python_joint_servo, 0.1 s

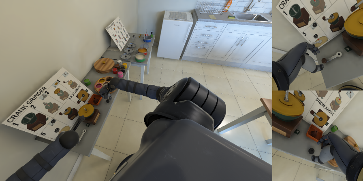R joints 17 38 -25 87 41 -51 0, 559 -292 56, 0 0 -100, 95 30 0, 32, tips 15 14 124, 15 79 125, 6 44 74, -10 40 66, -21 39 60. L joints 57 20 -98 99 20 -90 111, 482 45 79, 0 0 -100, -93 -38 0, 46, tips 15 -17 124, 23 -78 125, 6 -78 125, -10 -40 66, -21 -39 59. Torso joints 825. Base. Camera 96 -62 730, 37 -50 -78, -80 -59 0
right.servo_j([0.296, 0.657, -0.443, 1.516, 0.711, -0.896, 0.008])
right.gripper.move(0.032)
right.move_thumb(0.015, 0.014, 0.124)
right.move_index(0.015, 0.079, 0.125)
right.move_middle(0.006, 0.044, 0.074)
right.move_ring(-0.010, 0.040, 0.066)
right.move_little(-0.021, 0.039, 0.060)
left.servo_j([0.996, 0.346, -1.704, 1.720, 0.358, -1.569, 1.936])
left.gripper.move(0.046)
left.move_thumb(0.015, -0.017, 0.124)
left.move_index(0.023, -0.078, 0.125)
left.move_middle(0.006, -0.078, 0.125)
left.move_ring(-0.010, -0.040, 0.066)
left.move_little(-0.021, -0.039, 0.059)
torso.move(0.825)
base.move(0.000, 0.000, 0.000)

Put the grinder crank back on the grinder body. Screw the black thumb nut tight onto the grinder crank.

right.servo_j([0.293, 0.651, -0.446, 1.505, 0.707, -0.885, 0.003])
right.move_ring(-0.010, 0.040, 0.065)
left.servo_j([0.988, 0.339, -1.706, 1.701, 0.355, -1.565, 1.937])
left.gripper.move(0.050)
left.move_thumb(0.015, -0.014, 0.124)
left.move_index(0.023, -0.079, 0.125)
left.move_middle(0.007, -0.080, 0.125)
left.move_ring(-0.010, -0.040, 0.065)
left.move_little(-0.021, -0.039, 0.060)
